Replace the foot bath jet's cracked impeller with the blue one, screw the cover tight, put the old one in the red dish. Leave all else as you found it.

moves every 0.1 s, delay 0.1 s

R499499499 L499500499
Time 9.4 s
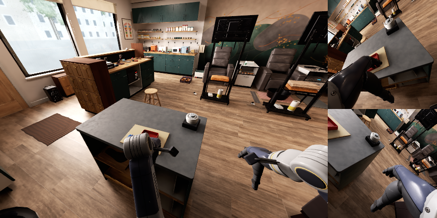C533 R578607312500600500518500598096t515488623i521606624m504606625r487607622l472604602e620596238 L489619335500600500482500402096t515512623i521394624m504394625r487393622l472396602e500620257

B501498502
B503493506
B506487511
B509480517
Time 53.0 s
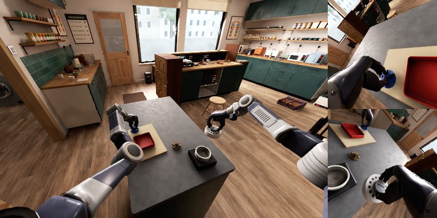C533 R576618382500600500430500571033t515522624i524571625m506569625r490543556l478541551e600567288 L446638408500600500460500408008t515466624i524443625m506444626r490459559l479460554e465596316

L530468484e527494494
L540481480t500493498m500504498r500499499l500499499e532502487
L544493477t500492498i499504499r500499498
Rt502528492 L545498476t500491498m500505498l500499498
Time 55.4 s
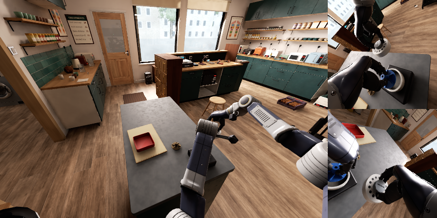C533 R575619383500600500430500571033t514522624i524571625m506569625r490543556l478541551e599567289 L553626355500600500460500408007t515465624i524443625m506444626r490457556l478458551e510604267

L499503499
hold
hold
hold
hold
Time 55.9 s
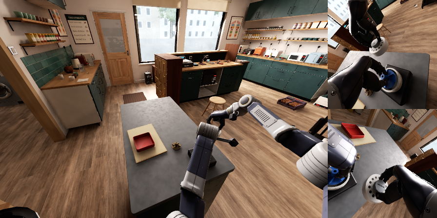C533 R575618383500600500430500571033t514522624i524571625m506569625r490543556l478541551e599567289 L554629354500600500460500408007t515465624i524443625m506444626r490457556l478458551e510605266

L498499500
L497498500
hold
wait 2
L499504499
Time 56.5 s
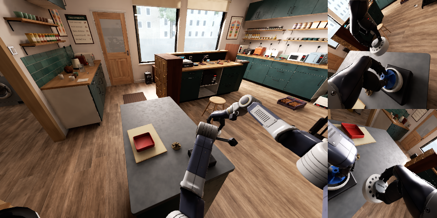C533 R575618383500600500430500571033t514522624i524571625m506569625r490543556l478541551e599567289 L554628355500600500460500408007t515465624i524443625m506444626r490457556l478458551e510605266

L499509499
L499511499
L499511499
L498511499
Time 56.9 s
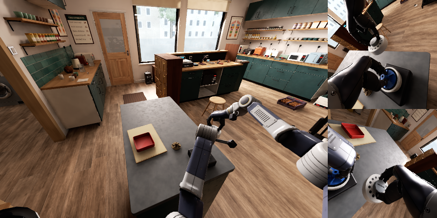C533 R575618383500600500430500571033t514522624i524571625m506569625r490543556l478541551e599567289 L554632355500600500460500408007t515465624i524443625m506444626r490457556l478458551e509607266

L498510499
L499510499
L499509498
L498505498
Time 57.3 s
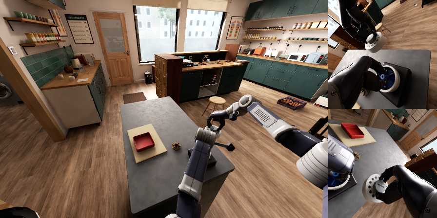C533 R575618382500600500430500571033t514522624i524571625m506569625r490543556l478541551e599567289 L554637355500600500460500408007t515465624i524443625m506444626r490457556l478458551e507609265

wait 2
Lt500496499i500502499m500503499
Lt500501500i500501500m500501500
L499500499t500502500i500498500m500498500
Lt500503500i500497500m500497500
Lt500504500i500496500m500496500
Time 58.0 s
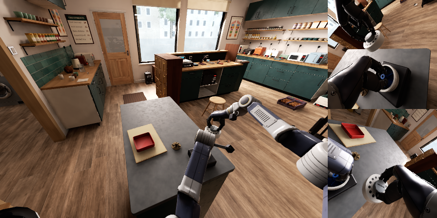C533 R575618383500600500430500571033t514522624i524571625m506569625r490543556l478541551e599567289 L554638354500600500460500408010t515467624i524442625m506442626r490457556l478458551e507610265

Lt500504500i500494500m500492500r500501502l500501502
Lt500502500m500494499r500502505l500501504
Lm500497499r500501504l500501503
Lr501503504l501502503
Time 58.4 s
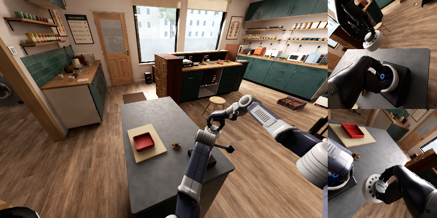C533 R575618383500600500430500571033t514522624i524571625m506569625r490543556l478541551e599567289 L554639354500600500460500408019t515471624i524436625m506437625r490458559l478459554e507610265

Lr501502504l501502503
Lm500498501l501501503
Lr500500502
L499494500r499500502l500500502
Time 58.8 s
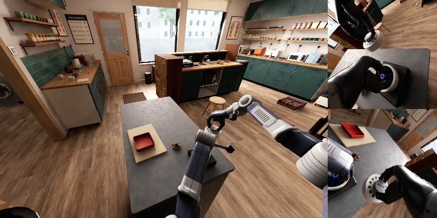C533 R575618383500600500430500571033t514522624i524571625m506569625r490543556l478541551e599567289 L554638354500600500460500408020t515471624i524435625m506437625r491460564l479461557e507610265

L499486500
R498499497500498500500 L498477499
R496499494500495500500 L496468499r500499501
R493498491500491500500 L486466500m500501500e508487504
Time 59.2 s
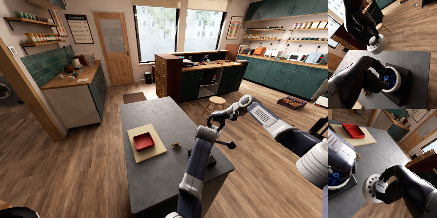C533 R575619382500600500428500570033t514522624i524571625m506569625r490543556l478541551e599567289 L553631354500600500460500408021t515471624i524435625m506435626r490461565l478461559e508608266

R490498488500488500500 L470473502e503494503
R488499486500485500500 L458484503e497502504
R488499486500483500500 L451493504e494507505
R488500486500483500500 L449497505e493508506
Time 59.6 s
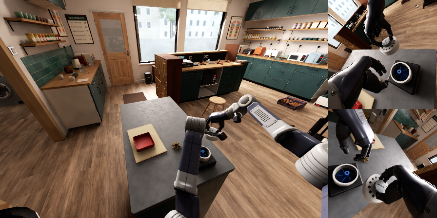C533 R571618377500600500416500554033t514522624i524571625m506569625r490543556l478541551e599568289 L540621356500600500460500408020t515471624i524435625m506436626r490460566l478461559e509606267

R489500485500483500500 L449498505
R489499484500483500500 L450498504
R488499484500483500500m499488496 L450498504
R487499485500483500500 L450498505
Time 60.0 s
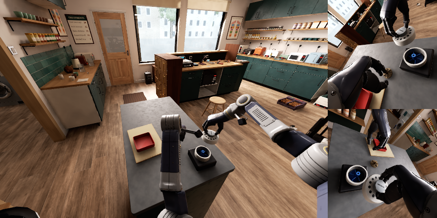C533 R567618371500600501405500530033t514522624i524571625m506569625r490543556l478541551e598569290 L518621359500600500460500408020t515471624i524435625m506436626r490460566l478461559e506609270

R488499485499483500500 L450498505e493500516
R488499485499483500500 L450498504e493498518
R488499485500483500500 L450498504e490499521
R488499485500483500500 L451498504e488499523
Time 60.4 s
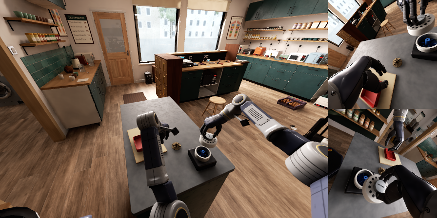C533 R562619365500600500400500504033t514522624i523571625m505569625r490543556l478541551e596569291 L496620361500600500460500408020t515471624i524435625m506436626r490460566l478461559e502610276

R489499485500483499500 L454498504e488497523
R489500485500483499500 L461498503
R489500485500483500500 L471498502
R490502486499483500500e489498506 L483499501
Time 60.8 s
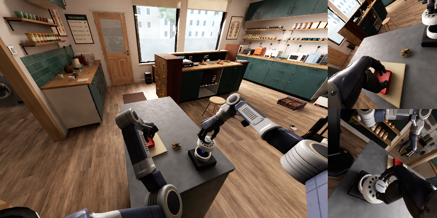C533 R558619360500600501402501481033t514522624i523571625m505569625r490543556l478541551e594569293 L479619363500600500460500408020t515471624i524435625m506436626r490460566l478461559e498610286

R492504488499483500500 L493500500
R494506492500483500500
R496510494500484500500
R497510496500487500500
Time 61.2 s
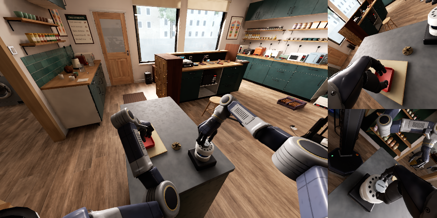C533 R554621355500600500412500453033t514522624i523571625m505569625r490543556l478541551e589569296 L475619364500600500460500408020t515471624i524435625m506436626r490460566l478461559e496610288

R498507497500490500500 L499499499
R499504498500494499500
R499502498
hold
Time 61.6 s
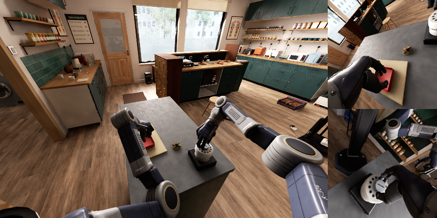C533 R554625355500600500419500442033t514522624i523571625m505569625r490543556l478541551e584570298 L475619364500600500460500408020t515471624i524435625m506436626r490460566l478461559e496610288

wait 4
L500500499
hold
hold
hold
R499502499
R499506500
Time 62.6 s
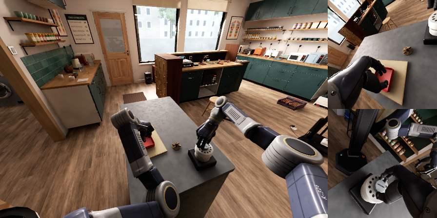C533 R554625355500600500419501442033t514522624i523571625m505569625r490543556l478541551e584571298 L475619364500600500460500408020t515471624i524435625m506436626r490460566l478461559e496610288

R499507499
R500506499
R500506498
R499506498
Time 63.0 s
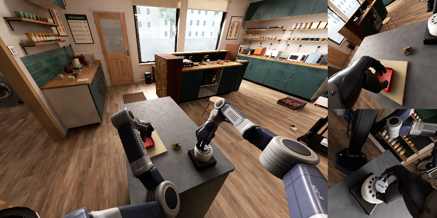C533 R554628355500600500419500442033t514522624i523571625m505569625r490543556l478541551e583572299 L475619364500600500460500408020t515471624i524435625m506436626r490460566l478461559e496610288

hold
hold
hold
R500502499500522500500e526505486 L500500499
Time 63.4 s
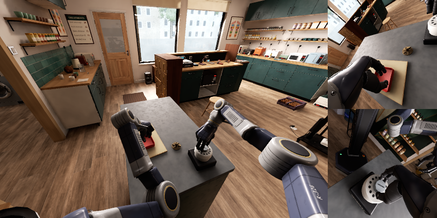C533 R554629355500600500419501442033t514522624i523571625m505569625r490543556l478541551e583573299 L475619364500600500460500408020t515471624i524435625m506436626r490460566l478461559e496610288

R500503499500544500500e551508470
R500502498500551501500
R500502498500552501500e546507460
R499502499500552501500
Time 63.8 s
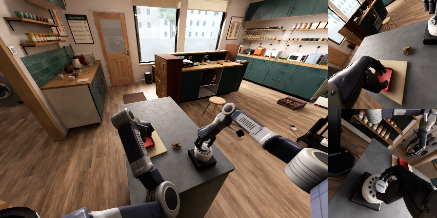C533 R554629355501600500401501490033t513522624i523570625m505569625r490543556l478541551e599575288 L475619364500600500460500408020t515471624i524435625m506436626r490460566l478461559e496610288

R499502499501550500500e530490468
R498502498501544500500e521478477
R498502498500538501500
R498502499500534501500e505469493
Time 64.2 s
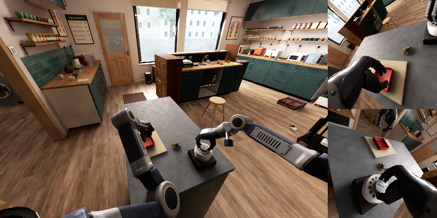C533 R554629355501600500415501553033t513522624i523570625m505569625r490543556l478541551e613570275 L475619364500600500460500408020t515471624i524435625m506436626r490460566l478461559e496610288

R498502499500532500500
R498502499500530500500e492464506
R498502498500528500500e486463510
R498502498500529500500
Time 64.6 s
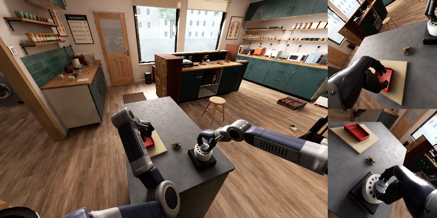C533 R554629355501600500457500590033t513522624i523570625m505569625r490543556l478541551e613555274 L475619364500600500460500408020t515471624i524435625m506436626r490460566l478461559e496610288

R497502498500531500500
R498502499500534501500e484493516
R498502499500537501500
R498502499500543500500t507528492e475502526
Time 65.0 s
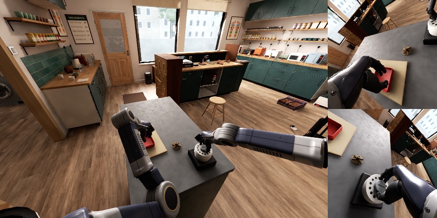C533 R554629355500600500502500600033t511522624i523570625m505569625r490543556l478541551e606546279 L475619364500600500460500408020t515471624i524435625m506436626r490460566l478461559e496610288

R497502499500549499500
R497502500500552499500e462510533
R498502500500553500500
R498502500500552500500e461516527
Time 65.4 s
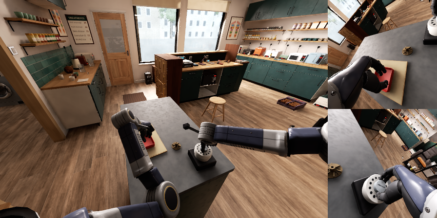C533 R554629355500600500567500575033t512522624i523570625m505569625r490543556l478541551e594548291 L475619364500600500460500408020t515471624i524435625m506436626r490460566l478461559e496610288

R498502500500552500500
R498502500500552499500e462520520
R498502500500552499500t507529491i498485495
R498502500500553500500
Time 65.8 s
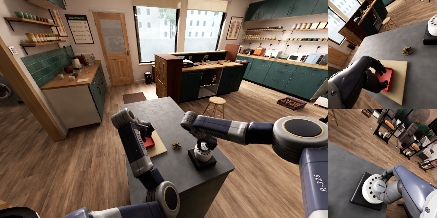C533 R554629355500600500600500505033t512522624i523570625m505569625r490543556l478541551e579555301 L475619364500600500460500408020t515471624i524435625m506436626r490460566l478461559e496610288

R498502500500548500500e467522510
R498502500500528500500t508530490i498483495m501486495
Rt507531490i498481495m500485495
Rt507532489i498480494m500484494
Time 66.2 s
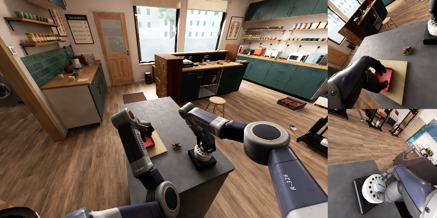C533 R554629355500600499584499446033t513523624i523571625m505570625r490543556l478541551e567563305 L475620364500600500460500408020t515471624i524435625m506436626r490460566l478461559e496610288

hold
Rt504523494i499485497m500488497
R500500500t501507499i500496499m500497499
R500499500501498500500t500499500i500501500m500501500
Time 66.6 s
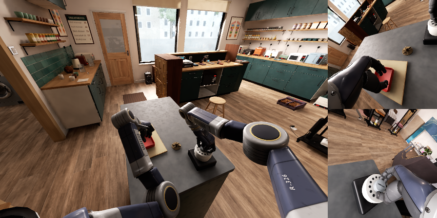C533 R554629355500600500583500444033t514523624i524572625m505570626r490543556l478541551e567563305 L475619364500600500460500408020t515471624i524435625m506436626r490460566l478461559e496610288

R500499500501493500500t500498500i499502500m500502500
R500499500500486500500t500497500i499503500m500503500
R500499500500471500500t500495500i500504500m500504500e514488496
R500499499500456500500t501495500i500505500m501504500r500500503l500499504
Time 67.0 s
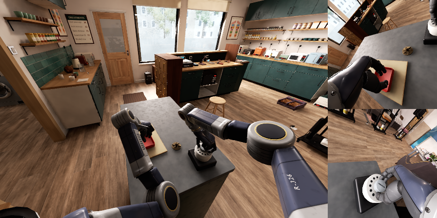C533 R554629355500600500591500459040t514520624i523575625m505574626r490543556l478541551e569561304 L475619364500600500460500408020t515471624i524435625m506436626r490460566l478461559e496610288

R500499498500450500500t501497500i501502500r500498506l500499503e529478488
R500499498501450500500i500499500r500498504l501497504
R500499498500451500500r500498505l501498503
R499499499500450500500i500499500r500499505l501499503e534485479
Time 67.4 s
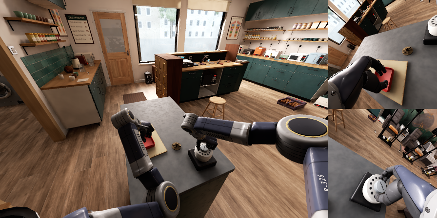C533 R554629355500600500594500533046t515517624i524578625m506577626r490541561l479539555e582553299 L475619364500600500460500408020t515471624i524435625m506436626r490460566l478461559e496610288

R499500499500450500500
R500500498500450500500l500500502e536490472
R500499499500450501500r500500501
R500499499500452501500l500500502e531498471
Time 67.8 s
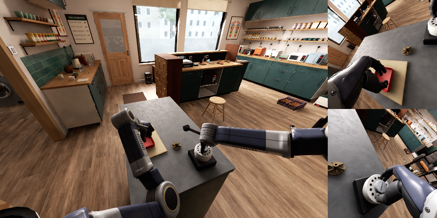C533 R554630355501600500544500590046t515516624i524577625m506577626r490540565l479539558e597547288 L475620364500600500460500408020t515471624i524435625m506436626r490460566l478461559e496610288

R500499499500459501500e520496478
R500499499500466500500e512495485
R500499500500469500500
R500499501501471501500
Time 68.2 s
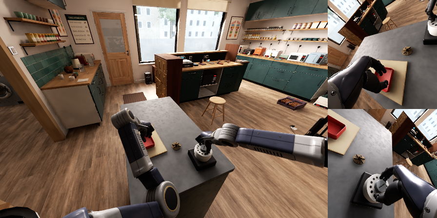C533 R554630354501600499485501599046t515516624i524577625m506577626r490540566l479539560e607545278 L475619364500600500460500408020t515471624i524435625m506436626r490460566l478461559e496610288

R500499501501472501500
R500499500500472500500
R499499499500470500500e512553494
R499499499500466500500e505566498
